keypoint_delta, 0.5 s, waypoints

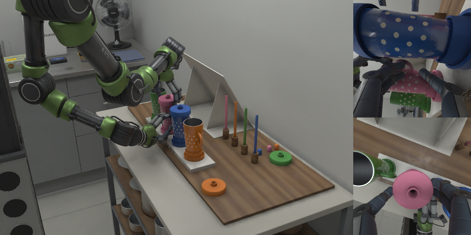R -60 620 1490, 11 99 12, 75 -1 -66, 73, tips 0 -45 145, 12 45 147, -12 46 147. L -54 701 1429, 72 -14 68, 10 99 10, 29, tips 0 24 146, 12 -23 146, -12 -23 147. Base. Camera 1698, -2 43 90, 100 4 0

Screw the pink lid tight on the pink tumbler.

R492501518590499485436501451t500514499i500488500m500488500 L500500500501505502500496501t500500500i500499501m500500500 B500500500
